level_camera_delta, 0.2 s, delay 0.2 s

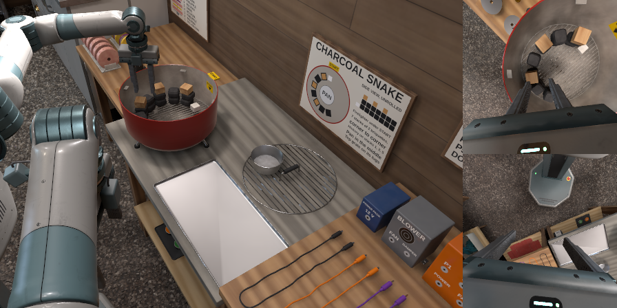R -201 592 372, 0 100 0, -1 0 100, 128. L -290 817 1170, 0 100 0, 100 0 -4, 48. Base. Camera 1034, 2 70 72, 100 -3 0

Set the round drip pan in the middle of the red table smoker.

R501500500 L557450479500500501500 B500500500
